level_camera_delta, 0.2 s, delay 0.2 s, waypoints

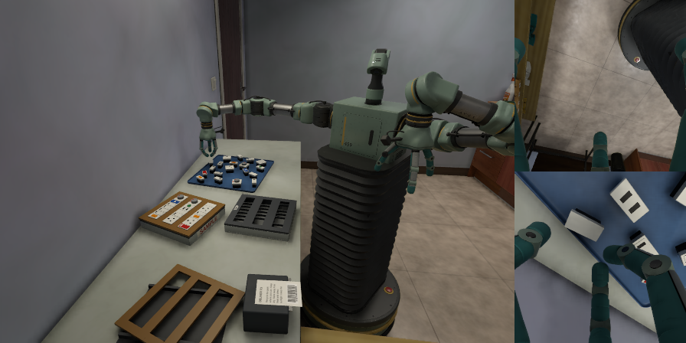R -271 573 1444, 0 100 0, 9 0 -100, 40, tips 0 -60 147, 10 6 147, -10 6 147. L 423 363 730, 0 100 0, -69 0 72, 142, tips 0 82 147, 71 -41 147, -71 -41 147. Base. Camera 658, -1 43 90, 100 1 0

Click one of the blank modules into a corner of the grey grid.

R505544498500500500501t500500500i500500500m500500500 L500500500500500500500 B500500501
